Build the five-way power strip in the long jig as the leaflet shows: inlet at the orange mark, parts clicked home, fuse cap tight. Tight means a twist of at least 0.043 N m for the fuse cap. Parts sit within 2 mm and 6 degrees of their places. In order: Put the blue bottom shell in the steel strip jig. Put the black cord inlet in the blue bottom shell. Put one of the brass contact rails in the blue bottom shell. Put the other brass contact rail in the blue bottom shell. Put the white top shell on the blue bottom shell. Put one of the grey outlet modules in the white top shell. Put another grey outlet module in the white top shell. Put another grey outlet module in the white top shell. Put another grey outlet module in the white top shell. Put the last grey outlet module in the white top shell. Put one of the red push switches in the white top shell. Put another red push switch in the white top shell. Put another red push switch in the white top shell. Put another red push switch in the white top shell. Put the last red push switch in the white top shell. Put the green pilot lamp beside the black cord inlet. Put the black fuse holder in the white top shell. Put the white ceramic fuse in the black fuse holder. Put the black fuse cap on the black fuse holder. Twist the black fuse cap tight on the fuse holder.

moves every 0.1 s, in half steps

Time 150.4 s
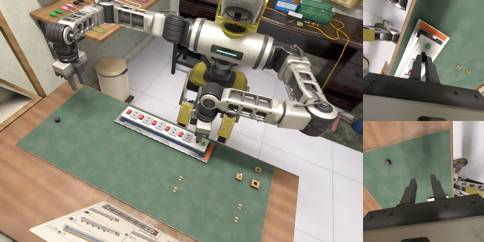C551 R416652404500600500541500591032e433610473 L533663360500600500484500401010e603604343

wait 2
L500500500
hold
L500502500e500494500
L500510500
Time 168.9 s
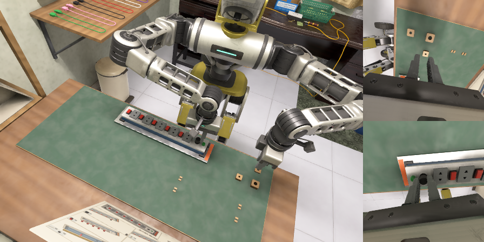C551 R533665360500600500407500537018e468594388 L580652331500600500459500409018e648601353

R500502500500604500500
R500502500500602500500
R500502500500602500500e506484501
R500502500500602500500
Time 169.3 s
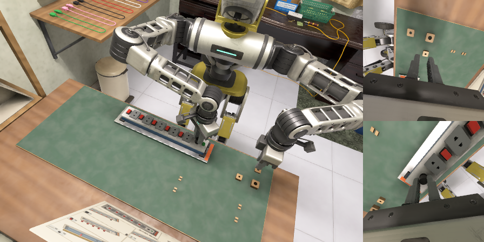C551 R533665360500600500459500591018e469591388 L580652331500600500459500409018e648601354

R500502500500602500500
R500502500500602500500
R500502500500604502500
R500502500500604502500e510482501
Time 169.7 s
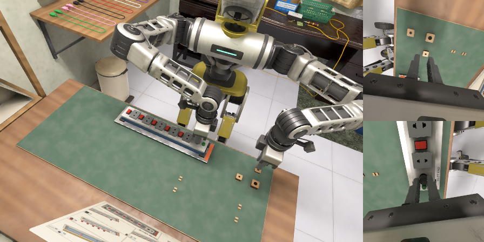C551 R533665360500600500536500593018e470589388 L580652331500600500459500409018e648601353

R500500500500602500500
R500500500500602500500
R500500500500602500500
R500500500500602500500e512478503
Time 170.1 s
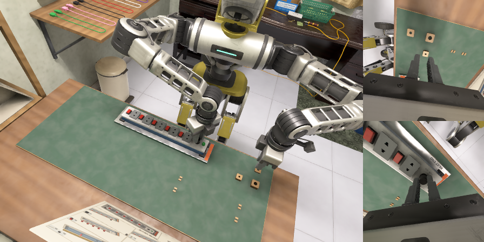C551 R533665360500600500586500551018e471586389 L580652331500600500459500409018e648601353

R500500500500602500500
R500500500500602502500
R500500500500602500500
R500500500500602500500
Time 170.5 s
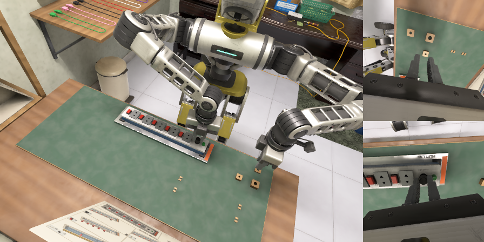C551 R533665360500600500597500476018e474581390 L580652331500600500459500409018e648601353

R500500500500602500500
R500500500500604500500e520474504
R500500500500604500500
R500500500500602500500
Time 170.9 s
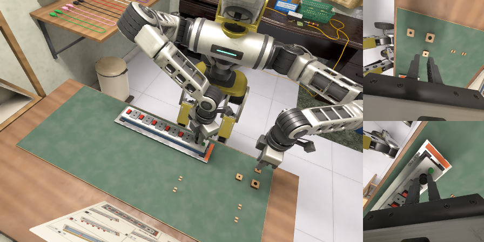C551 R533665360501600500552500414018e477576391 L580652331500600500459500409018e648601353

R500500500500602500500
R500500500500596500500
R500500500500560500500
hold
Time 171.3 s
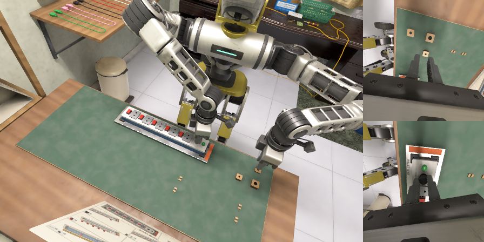C551 R533665360501600500490500400018e481571392 L580652331500600500459500409018e648601353

hold
hold
R500500500500500500510
R500500500500500500508
hold
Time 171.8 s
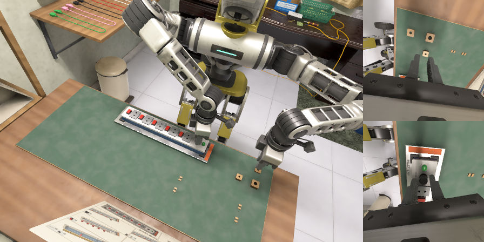C551 R533665360501600500489500401026e481571392 L580652331500600500459500409018e648601353

hold
R500500500500476500500
R500500500500434500500
R500500500500406500500
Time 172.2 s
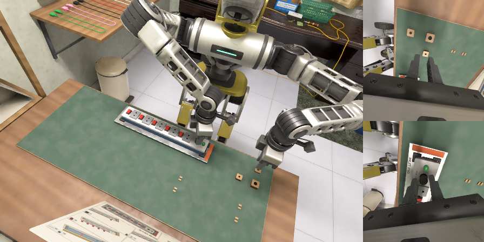C551 R533665360501600500512500401026e479573391 L580652331500600500459500409018e648601353

R500500500500396500500
R500500500500394500500
R500500500500396500500
R500500498500396500500e490518495
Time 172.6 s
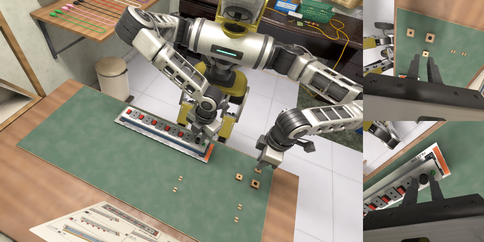C551 R533665360501600500579500439026e475579390 L580652331500600500459500409018e648601353

R500500498500394500500
R500502500500394500500
R500500500500396500500
R500500500500396500500
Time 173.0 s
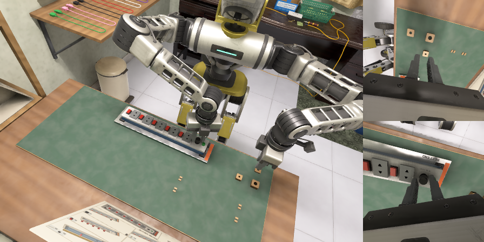C551 R533665360500600500600500504026e473583389 L580652331500600500459500409018e648601353

R500500500500394500500
R500500500500394500500e492514499
R500500500500396500500
R500500500500396500500
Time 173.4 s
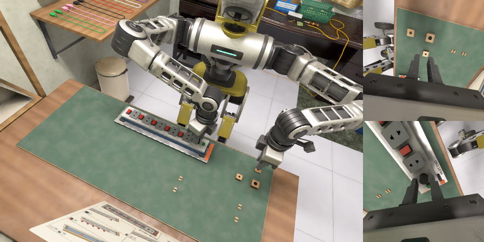C551 R533665360500600500567500574026e471587388 L580652331500600500459500409018e648602353

R500500500500394498500
R500500500500394498500e494512499
R500500500500394500500
R500502500500394500500
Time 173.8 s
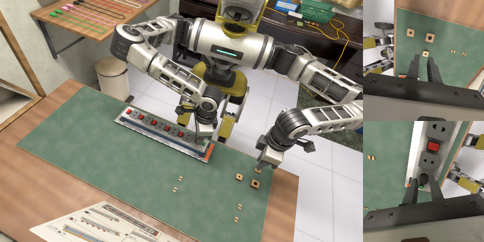C551 R533665360500600500483500599026e470590388 L580652331500600500459500409018e648601354

R500502500500396500500
R500500500500396500500
R502500502500394500500e500508498
R500500500500394500500
